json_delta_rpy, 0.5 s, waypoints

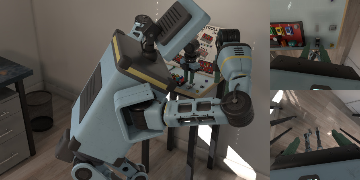R 411 -132 1102, 0 0 -100, 0 -100 0, 110. L 428 384 868, -1 0 -100, 50 -86 0, 32. Base. Camera -87 -1296 1757, 11 87 -48, 99 -12 0

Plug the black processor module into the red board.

{"right": {"position": {"x": -0.1, "y": 0.1, "z": -0.1}}, "left": {"position": {"x": 6.0, "y": -7.0, "z": -9.5}, "rotation": {"roll": -0.1, "pitch": -0.2, "yaw": 8.6}}, "base": {"forward": -0.1, "left": 0.0, "turn_left": 0.0}}
